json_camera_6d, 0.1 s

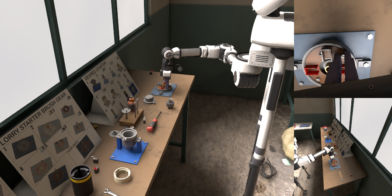R 131 -74 1746, 2 89 46, -13 46 -88, 8. Base. Camera 793, -3 -88 -47
{"arm": {"position": [0.131, -0.074, 1.746], "rotation": [0.992, 0.041, -0.122, -0.127, 0.462, -0.878], "gripper": 0.008}, "base": [0.000, 0.000, 0.000]}

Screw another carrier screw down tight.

{"arm": {"position": [0.130, -0.073, 1.748], "rotation": [0.991, 0.042, -0.125, -0.130, 0.464, -0.876], "gripper": 0.007}, "base": [0.000, 0.000, 0.000]}
